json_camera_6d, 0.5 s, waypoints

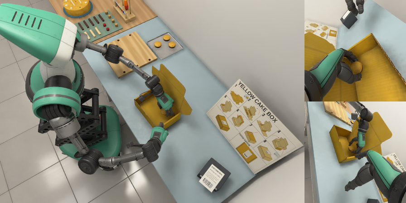R 31 184 1104, 17 38 91, 20 -92 35, 96, tips 15 -12 123, 23 104 125, 6 106 125, -10 40 66, -21 39 60. L 72 56 1279, 4 43 90, -70 -63 34, 42, tips 14 -18 124, 23 -73 126, 7 -76 125, -10 -42 57, -22 -42 52. Base. Camera 1965, -1 -48 -88
{"right": {"position": [0.031, 0.184, 1.104], "rotation": [-0.965, -0.122, 0.232, 0.200, -0.917, 0.346], "gripper": 0.096, "thumb": [0.015, -0.012, 0.123], "index": [0.023, 0.104, 0.125], "middle": [0.006, 0.106, 0.125], "ring": [-0.010, 0.040, 0.066], "little": [-0.021, 0.039, 0.060]}, "left": {"position": [0.072, 0.056, 1.279], "rotation": [-0.715, 0.642, -0.275, -0.698, -0.632, 0.337], "gripper": 0.042, "thumb": [0.014, -0.018, 0.124], "index": [0.023, -0.073, 0.126], "middle": [0.007, -0.076, 0.125], "ring": [-0.010, -0.042, 0.057], "little": [-0.022, -0.042, 0.052]}, "base": [0.000, 0.000, 0.000]}

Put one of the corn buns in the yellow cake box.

{"right": {"position": [0.031, 0.184, 1.104], "rotation": [-0.965, -0.123, 0.232, 0.199, -0.917, 0.345], "gripper": 0.096, "thumb": [0.015, -0.012, 0.123], "index": [0.023, 0.106, 0.125], "middle": [0.006, 0.106, 0.125], "ring": [-0.010, 0.040, 0.067], "little": [-0.021, 0.039, 0.060]}, "left": {"position": [0.071, 0.074, 1.314], "rotation": [-0.713, 0.645, -0.275, -0.700, -0.626, 0.344], "gripper": 0.028, "thumb": [0.015, -0.024, 0.124], "index": [0.023, -0.068, 0.124], "middle": [0.006, -0.074, 0.124], "ring": [-0.010, -0.041, 0.057], "little": [-0.021, -0.042, 0.052]}, "base": [0.000, 0.001, -0.001]}
